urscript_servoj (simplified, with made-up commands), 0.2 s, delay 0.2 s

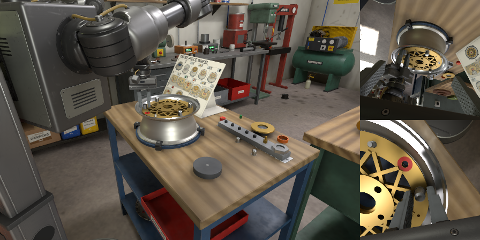R joints 107 10 -112 120 -66 5 166, 411 -82 137, 0 0 -100, -53 85 0, 24. L joints 104 32 -92 89 -66 41 51, 535 110 306, -21 -60 -77, 94 -33 0, 110. Torso joints 795. Base. Camera -295 -621 477, 80 42 -43, 46 -89 -1
right: servoj([1.8597, 0.1698, -1.9556, 2.1017, -1.1439, 0.0832, 2.9036])
right: rq_move(199)
left: servoj([1.8189, 0.5668, -1.5997, 1.5601, -1.1472, 0.7178, 0.8960])
left: rq_move(0)
set_torso([0.795])
set_base([0.000, 0.000, 0.0000])

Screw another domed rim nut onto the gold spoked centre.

right: servoj([1.9351, 0.2200, -1.9412, 2.1453, -1.1422, 0.1488, 2.8389])
right: rq_move(181)
left: servoj([1.8161, 0.5665, -1.5997, 1.5620, -1.1452, 0.7143, 0.8972])
set_torso([0.796])
set_base([0.000, 0.000, -0.0001])
